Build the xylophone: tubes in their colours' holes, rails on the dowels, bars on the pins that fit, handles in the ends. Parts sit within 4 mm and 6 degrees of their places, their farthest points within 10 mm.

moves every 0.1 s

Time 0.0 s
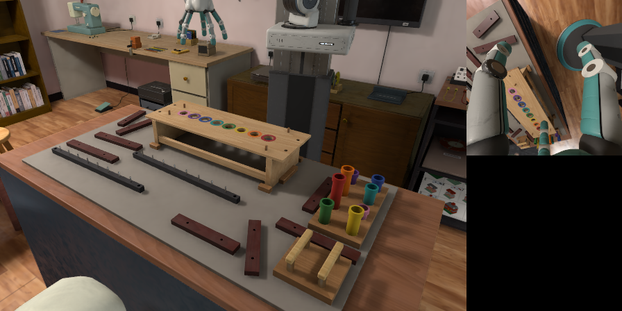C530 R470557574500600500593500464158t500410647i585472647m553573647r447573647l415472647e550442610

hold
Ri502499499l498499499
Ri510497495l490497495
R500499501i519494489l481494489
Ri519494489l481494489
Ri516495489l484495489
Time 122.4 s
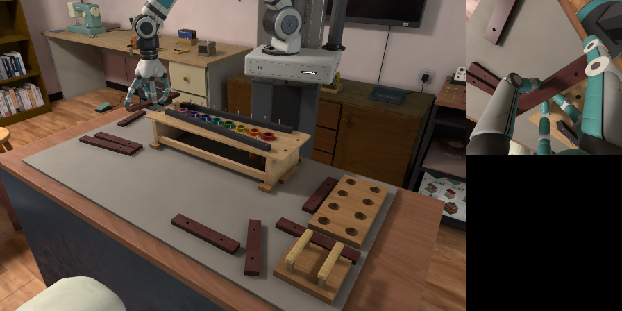C530 R430604539500600500577500436030t500477646i593470643m513519646r487519645l405469642e500471565

R539477474
R540479473500498499500l504501502
R541483472
R542485471499499500500
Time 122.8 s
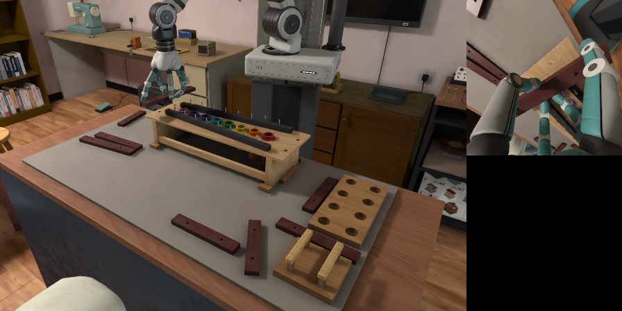C530 R448595527499600501578501438030t500477646i590471645m513519646r487519645l409471645e514464564

R542488471499499500500
R542490471
R542492471500499499500
R543493471500498499500t500510495r500492498
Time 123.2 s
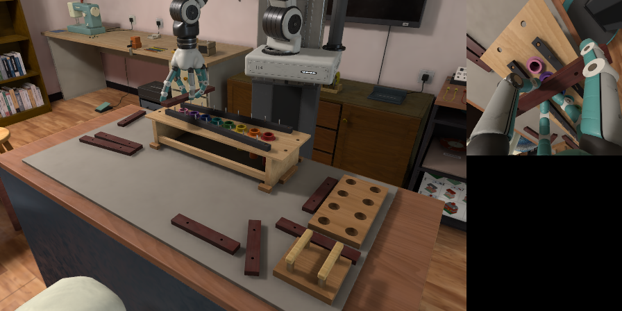C530 R467591514499600500579501439030t500477646i590471645m513519646r487519645l410471645e525461564

R543495471
R543496471
R542496470499499500500
R542497470499498500500
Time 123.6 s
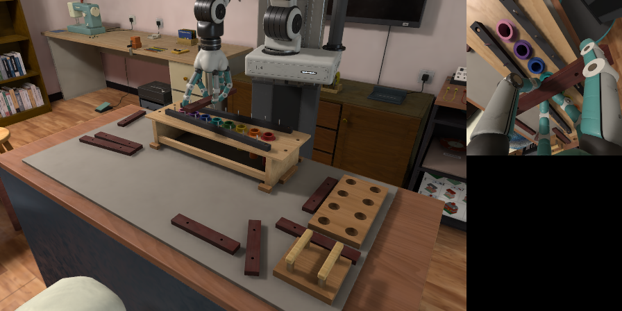C530 R486589501499600500580501440030t500477646i590471645m513519646r487519646l410471645e532460563

R543498471
R543498471500499499500m500492497r500492497
R542500470500499499500
R541503470499499499500
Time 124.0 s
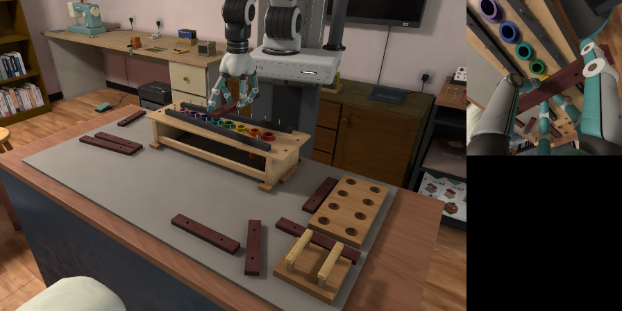C530 R505589488498600501581502442030t500477646i590471645m513519646r487518646l410471645e536460559

R535509475499499499500
R526514482
R514515490
R504512497
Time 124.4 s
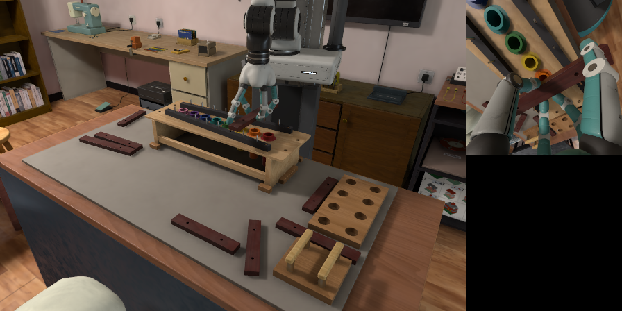C530 R517594480499600501582501443030t500477646i590471645m513519646r487518646l410471645e537462552

R499506501
hold
hold
R500499501
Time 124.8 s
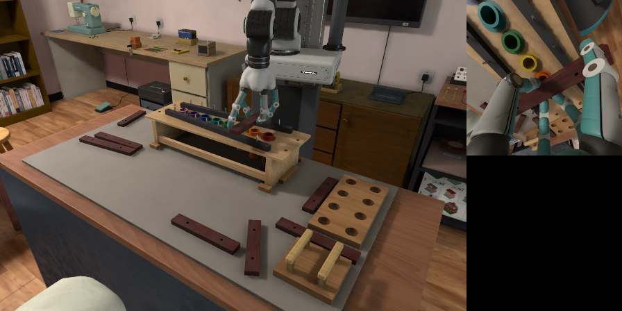C530 R517596480499600500582501442030t500477646i590471645m513519646r487518646l410471645e537463551

Rm501492498r499492497
hold
R498499502
hold
hold
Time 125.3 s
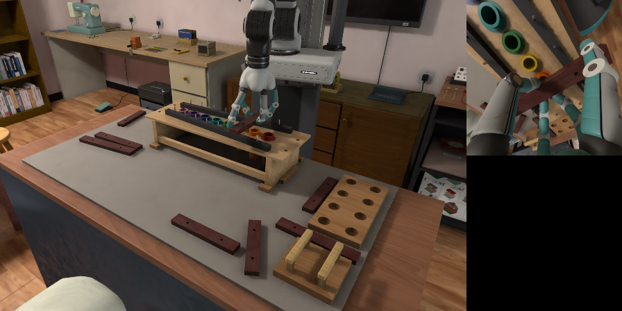C530 R517596480499600500582501443030t500476646i590471645m513518646r487518646l410471645e537463551

hold
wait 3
R499502501
R499505501
R499507501
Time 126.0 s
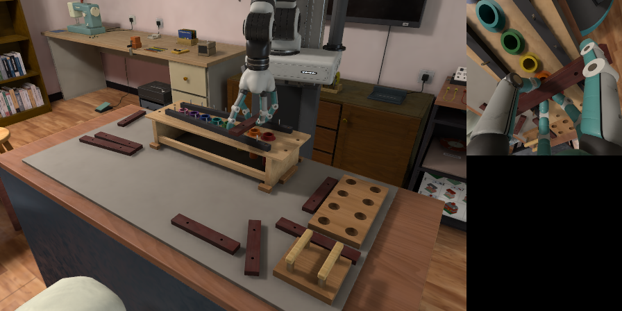C530 R517598480499600500582501443030t500476646i590471645m513518646r487518646l410471645e537463550

R499506501
Rt499511494m502492497
hold
hold
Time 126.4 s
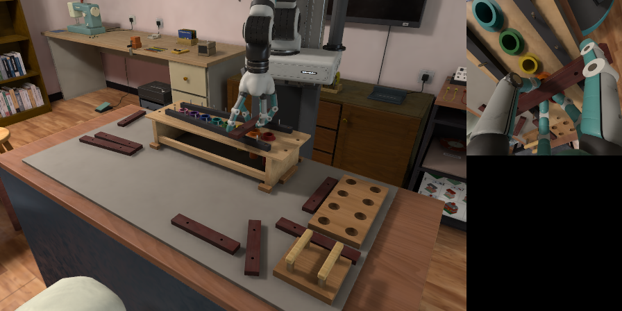C530 R516599480499600500582501443030t500476646i590471645m514518646r487518645l410471645e536464548

hold
hold
R500503502
R500506502
R500506501
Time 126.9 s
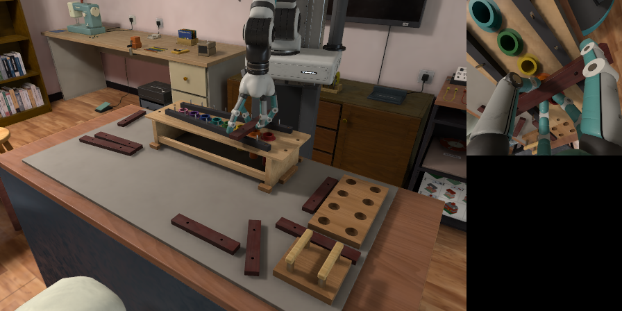C530 R517601480499600500582501443030t500476646i590471645m514518646r487518645l410471645e536464547

R499505501
R499503501
Rm502493498r498492498
hold
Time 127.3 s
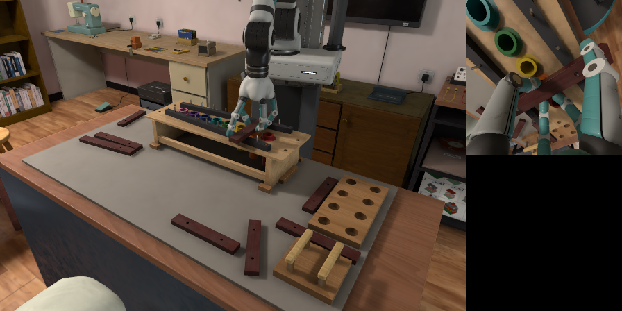C530 R516602479499600500582501443030t500476646i590471645m514518646r487518646l410471645e535465546

R500499502
hold
hold
hold
R498499502t500506498m501497499r499496499
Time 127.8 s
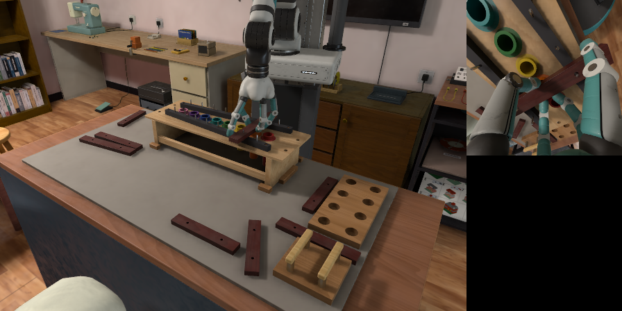C530 R516602480499600500582501443030t500476646i590471645m514518646r486518646l410471645e536465546

Rt500501500m499500500r500499500
R498498502t500499500m500501500r499500500
Rm501500500r499500500
R499499502t500499500m502500500r499500500
Rt500498500m502500500r499500500
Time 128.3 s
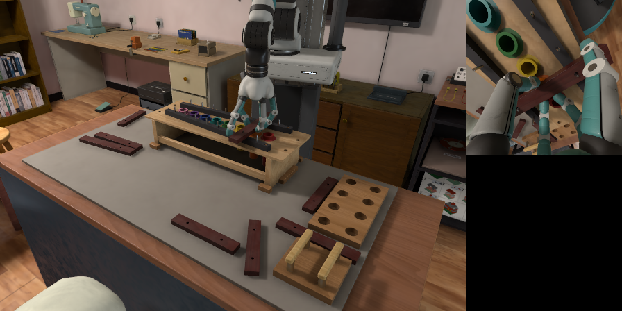C530 R516602480499600500582501443034t500475646i590471645m515520646r486520646l410471645e535465547

Rt500496499m503503499r497503499
R499497502t500497500m503503499r496503499
R499492502t500498500
R496485503i503499499l497499499
